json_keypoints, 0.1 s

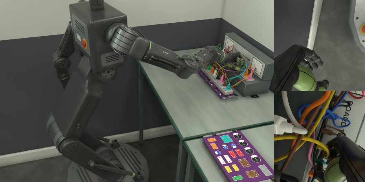R 737 -274 901, 39 -80 -45, 91 41 5, 0, tips 16 38 106, 18 59 110, 7 45 63, -10 43 56, -22 42 51. L -161 304 439, -69 -32 -65, -40 -58 71, 36, tips 15 -21 124, 21 -72 126, 4 -73 125, -12 -73 122, -27 -75 109. Base. Camera -436 -1167 1668, 41 73 -55, 87 -49 -1
{"right": {"points": [690.0, -177.8, 955.3, 727.4, -278.2, 900.3, 745.6, -270.0, 901.3], "thumb": [15.9, 38.4, 106.2], "index": [17.9, 59.3, 110.4], "middle": [6.6, 44.9, 63.4], "ring": [-10.3, 43.1, 56.3], "little": [-22.2, 41.7, 50.9]}, "left": {"points": [-78.5, 342.3, 517.0, -172.1, 287.5, 458.5, -149.7, 320.3, 418.9], "thumb": [15.3, -21.3, 124.5], "index": [21.0, -72.3, 125.6], "middle": [4.1, -72.5, 125.2], "ring": [-12.4, -73.0, 121.7], "little": [-27.2, -75.4, 109.2]}, "base": [0.0, 0.0, 0.000]}

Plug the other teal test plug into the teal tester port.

{"right": {"points": [690.5, -177.5, 955.4, 725.7, -278.9, 900.3, 748.2, -268.8, 901.5], "thumb": [17.4, 30.3, 106.1], "index": [17.4, 63.7, 107.2], "middle": [6.6, 43.8, 70.6], "ring": [-10.3, 41.4, 63.0], "little": [-21.0, 39.6, 58.1]}, "left": {"points": [-78.6, 342.1, 517.0, -172.4, 287.2, 458.7, -149.7, 320.3, 418.7], "thumb": [15.4, -21.1, 124.5], "index": [21.0, -72.4, 125.7], "middle": [4.1, -73.2, 125.2], "ring": [-12.5, -72.9, 121.7], "little": [-27.2, -76.0, 109.5]}, "base": [-0.2, 0.0, 0.000]}
